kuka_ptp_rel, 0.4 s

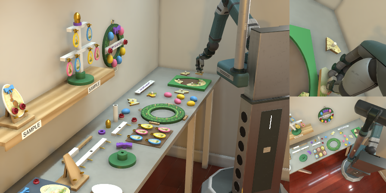R joints -5 47 114 -19 1, 594 66 75, 0 1 -100, 100 8 0, 4, tips 15 36 124, 24 56 126, 7 55 125. Torso joints 682. Base. Camera -1917 1358 1046, 87 -31 -39, -33 -94 1

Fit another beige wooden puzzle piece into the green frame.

PTP_REL {A1 -4.44, A2 0.24, A3 3.19, A4 -3.34, A5 -1.54}
GRIP(0.0)
